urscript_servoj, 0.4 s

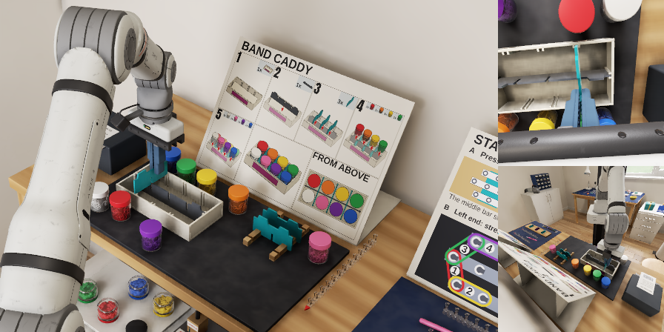R joints -6 48 81 0 52 31, 691 68 80, 0 0 -100, 42 91 0, 2. Torso joints 514. Camera -441 -355 954, 80 16 -58, 23 -97 5
servoj([-0.1065, 0.8356, 1.4073, 0.0016, 0.9021, 0.5345])
rq_move(250)
set_torso([0.514])

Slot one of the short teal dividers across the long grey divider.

servoj([-0.1031, 0.8358, 1.4115, 0.0022, 0.8962, 0.5303])
rq_move(254)
